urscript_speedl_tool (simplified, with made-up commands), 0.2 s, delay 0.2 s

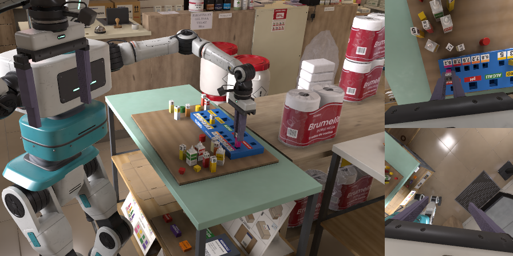R -259 330 720, 0 100 0, -49 0 -87, 128. L 202 697 1306, 1 100 0, -39 0 92, 17. Base. Camera 788, 1 45 89, 100 -3 0

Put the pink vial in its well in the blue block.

right: speedl(in_tool([0.000, 0.000, 0.000, 0.00, 0.00, 0.00]), a=5)
right: rq_move(0)
left: speedl(in_tool([-0.005, 0.000, 0.039, 0.00, 0.00, 0.00]), a=5)
left: rq_move(237)
set_base([0.000, 0.000, 0.00])
